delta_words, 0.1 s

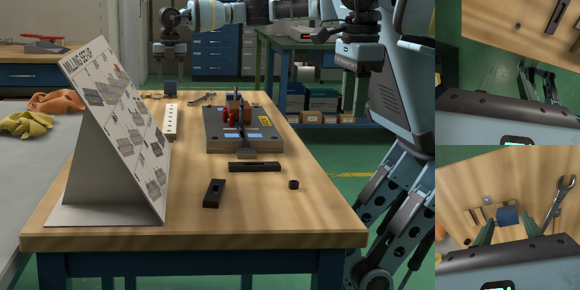R -157 312 1758, 0 100 0, 100 0 6, 58. L 256 213 934, 0 100 0, -13 0 99, 44. Base. Camera 375, 1 30 95, 100 -2 0

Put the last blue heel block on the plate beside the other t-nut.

R down 14 tipaway 0 L right 0 B500500500
